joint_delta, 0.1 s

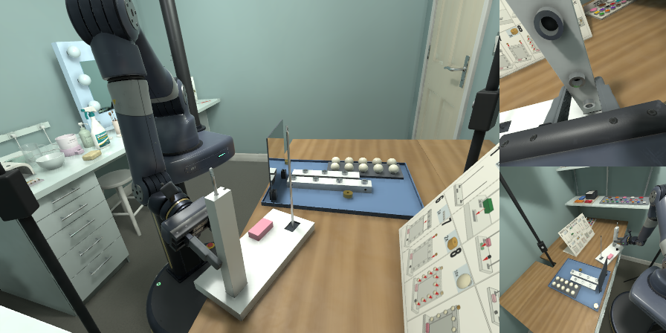R joints 41 62 107 -50 -58 9, 523 -207 105, 91 8 -41, 9 -100 1, 40. Torso joints 580. Base. Camera 843 -413 454, -66 62 -43, 72 68 -12

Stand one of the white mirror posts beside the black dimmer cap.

R497502497503499500490 B500500500
